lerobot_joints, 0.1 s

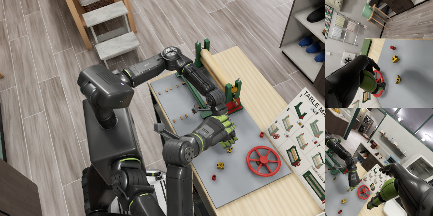R joints 134 68 -72 121 -73 80 -146, 348 -198 474, 29 17 -94, 81 47 34, 96, tips 15 -12 123, 21 106 124, 4 106 125, -13 107 122, -28 104 102. L joints 86 20 -89 93 96 -48 -49, 477 -80 131, 36 -12 -93, 33 94 1, 25, tips 15 -19 125, 15 -74 126, 6 -44 74, -10 -40 66, -21 -39 60. Torso joints 462. Base. Camera 161 -618 1310, 6 56 -82, 96 -26 -11
{"right_j1.pos": 133.8, "right_j2.pos": 68.4, "right_j3.pos": -72.4, "right_j4.pos": 120.5, "right_j5.pos": -73.0, "right_j6.pos": 79.7, "right_j7.pos": -145.9, "right_grip.pos": 100, "right_thumb_x.pos": 15.0, "right_thumb_y.pos": -12.0, "right_thumb_z.pos": 123.1, "right_index_x.pos": 21.1, "right_index_y.pos": 105.6, "right_index_z.pos": 124.2, "right_middle_x.pos": 4.0, "right_middle_y.pos": 106.3, "right_middle_z.pos": 125.3, "right_ring_x.pos": -12.5, "right_ring_y.pos": 106.7, "right_ring_z.pos": 121.6, "right_little_x.pos": -28.1, "right_little_y.pos": 104.4, "right_little_z.pos": 102.2, "left_j1.pos": 86.4, "left_j2.pos": 20.5, "left_j3.pos": -89.2, "left_j4.pos": 92.7, "left_j5.pos": 96.0, "left_j6.pos": -48.4, "left_j7.pos": -48.6, "left_grip.pos": 26, "left_thumb_x.pos": 14.8, "left_thumb_y.pos": -19.3, "left_thumb_z.pos": 124.6, "left_index_x.pos": 15.1, "left_index_y.pos": -74.4, "left_index_z.pos": 125.5, "left_middle_x.pos": 6.5, "left_middle_y.pos": -43.6, "left_middle_z.pos": 74.4, "left_ring_x.pos": -9.5, "left_ring_y.pos": -40.4, "left_ring_z.pos": 65.9, "left_little_x.pos": -21.5, "left_little_y.pos": -39.4, "left_little_z.pos": 59.9, "t1.pos": 462.2, "forward.pos": 0.0, "left.pos": 0.0, "turn_left.pos": 0.0}

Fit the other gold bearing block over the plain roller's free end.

{"right_j1.pos": 133.9, "right_j2.pos": 68.2, "right_j3.pos": -72.3, "right_j4.pos": 120.2, "right_j5.pos": -72.9, "right_j6.pos": 79.9, "right_j7.pos": -146.0, "right_grip.pos": 100, "right_thumb_x.pos": 14.9, "right_thumb_y.pos": -12.0, "right_thumb_z.pos": 123.1, "right_index_x.pos": 21.1, "right_index_y.pos": 105.6, "right_index_z.pos": 124.2, "right_middle_x.pos": 3.9, "right_middle_y.pos": 106.3, "right_middle_z.pos": 125.3, "right_ring_x.pos": -12.6, "right_ring_y.pos": 106.7, "right_ring_z.pos": 121.6, "right_little_x.pos": -28.2, "right_little_y.pos": 104.3, "right_little_z.pos": 102.2, "left_j1.pos": 85.3, "left_j2.pos": 16.5, "left_j3.pos": -93.1, "left_j4.pos": 95.1, "left_j5.pos": 89.4, "left_j6.pos": -43.9, "left_j7.pos": -41.1, "left_grip.pos": 26, "left_thumb_x.pos": 14.9, "left_thumb_y.pos": -19.2, "left_thumb_z.pos": 124.6, "left_index_x.pos": 15.1, "left_index_y.pos": -74.7, "left_index_z.pos": 125.5, "left_middle_x.pos": 5.7, "left_middle_y.pos": -43.5, "left_middle_z.pos": 74.1, "left_ring_x.pos": -9.6, "left_ring_y.pos": -40.4, "left_ring_z.pos": 65.9, "left_little_x.pos": -21.0, "left_little_y.pos": -39.6, "left_little_z.pos": 59.5, "t1.pos": 460.8, "forward.pos": 0.0, "left.pos": -0.1, "turn_left.pos": 0.0}
